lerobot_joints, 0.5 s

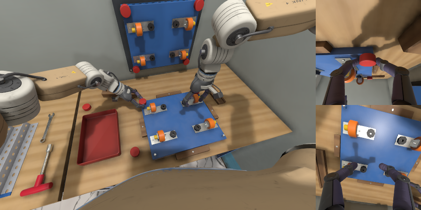R joints 115 36 -112 118 -74 13 70, 349 -253 145, 0 0 -100, -17 98 0, 53, tips 0 -35 146, 0 34 146. L joints 85 0 -118 50 -30 32 -22, 492 -28 40, 0 -60 -80, 100 1 -1, 33, tips 0 24 144, 0 -26 145. Torso joints 513. Base. Camera 91 -20 553, 56 -14 -81, -25 -97 0
{"right_j1.pos": 114.7, "right_j2.pos": 35.9, "right_j3.pos": -112.2, "right_j4.pos": 118.2, "right_j5.pos": -74.2, "right_j6.pos": 12.8, "right_j7.pos": 70.5, "right_grip.pos": 42, "right_thumb_x.pos": 0.0, "right_thumb_y.pos": -35.0, "right_thumb_z.pos": 145.9, "right_index_x.pos": 0.0, "right_index_y.pos": 34.1, "right_index_z.pos": 146.1, "left_j1.pos": 85.3, "left_j2.pos": 0.0, "left_j3.pos": -118.0, "left_j4.pos": 49.5, "left_j5.pos": -29.8, "left_j6.pos": 31.7, "left_j7.pos": -21.8, "left_grip.pos": 26, "left_thumb_x.pos": 0.0, "left_thumb_y.pos": 23.6, "left_thumb_z.pos": 143.9, "left_index_x.pos": 0.0, "left_index_y.pos": -25.9, "left_index_z.pos": 145.3, "t1.pos": 513.4, "forward.pos": 0.0, "left.pos": 0.0, "turn_left.pos": 0.0}

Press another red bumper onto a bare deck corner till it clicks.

{"right_j1.pos": 114.5, "right_j2.pos": 35.6, "right_j3.pos": -112.4, "right_j4.pos": 117.3, "right_j5.pos": -74.1, "right_j6.pos": 13.0, "right_j7.pos": 69.8, "right_grip.pos": 42, "right_thumb_x.pos": 0.0, "right_thumb_y.pos": -34.6, "right_thumb_z.pos": 145.2, "right_index_x.pos": 0.0, "right_index_y.pos": 34.4, "right_index_z.pos": 146.1, "left_j1.pos": 82.9, "left_j2.pos": -1.9, "left_j3.pos": -119.5, "left_j4.pos": 45.1, "left_j5.pos": -28.9, "left_j6.pos": 33.3, "left_j7.pos": -22.7, "left_grip.pos": 14, "left_thumb_x.pos": 0.0, "left_thumb_y.pos": -16.9, "left_thumb_z.pos": 120.3, "left_index_x.pos": 0.0, "left_index_y.pos": 31.5, "left_index_z.pos": 102.5, "t1.pos": 512.7, "forward.pos": 0.0, "left.pos": 0.0, "turn_left.pos": 0.0}
